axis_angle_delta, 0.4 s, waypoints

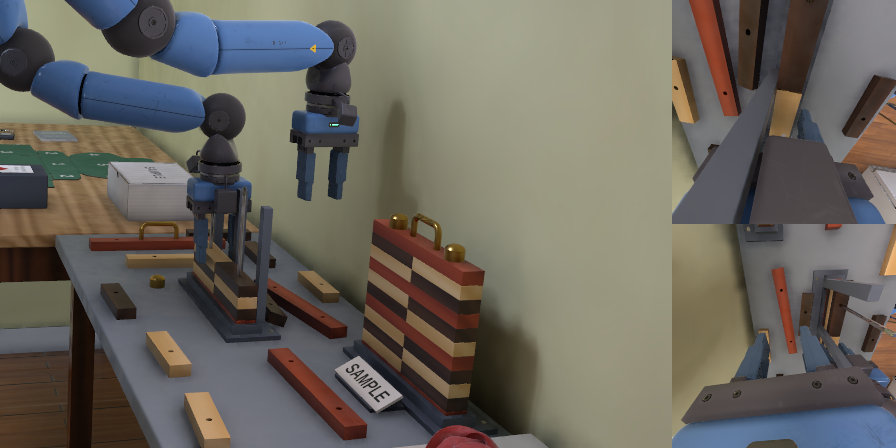R 656 -65 210, 0 0 -100, -99 -17 0, 44. L 528 40 82, 3 0 -100, -100 -1 -3, 44. Base. Camera 85 -1489 520, 38 90 -23, 93 -37 9

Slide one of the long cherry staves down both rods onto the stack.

right position: 0.0 0.0 0.0
left position: 0.4 0.6 14.1; rotation: 0.01 0.04 1.00 8.7
base: 0.0 0.0 0.0
